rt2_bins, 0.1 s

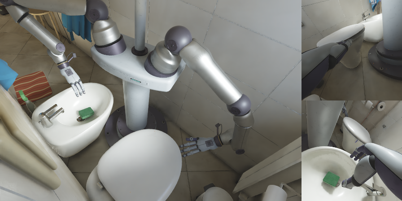R 187 -318 538, 1 -1 -100, 32 95 0, 84, tips 16 1 137, 27 102 138, 5 102 138, -16 102 134. L 90 470 367, 0 -35 -94, -74 63 -24, 32, tips 61 -114 82, 34 -159 105, 6 -167 114, -22 -160 106. Camera 652 402 1380, -57 -26 -78, -48 87 6

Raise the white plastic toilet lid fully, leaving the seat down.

0 128 128 128 128 128 128 52 128 128 128 128 128 128 128 128 128 128 128 128 129 127 132 127 126 128 174 128 128 128 128 128 128 128 128 128 128 128 128
